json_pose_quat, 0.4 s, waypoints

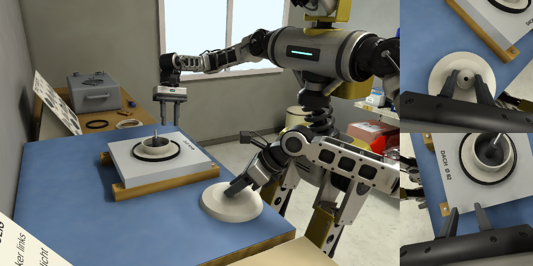R 387 -292 104, 19 35 -92, 98 -10 17, 34. L 381 76 44, 40 -53 -74, -80 -60 0, 35. Base. Camera 778 603 457, -46 -81 -37, -87 49 1
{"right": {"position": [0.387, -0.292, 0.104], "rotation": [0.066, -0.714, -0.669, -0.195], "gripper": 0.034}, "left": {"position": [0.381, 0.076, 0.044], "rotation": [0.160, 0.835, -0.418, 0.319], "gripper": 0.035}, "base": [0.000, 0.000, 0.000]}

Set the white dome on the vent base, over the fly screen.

{"right": {"position": [0.353, -0.331, 0.084], "rotation": [0.042, -0.625, -0.770, -0.118], "gripper": 0.052}, "left": {"position": [0.381, 0.076, 0.045], "rotation": [0.154, 0.838, -0.417, 0.316], "gripper": 0.030}}
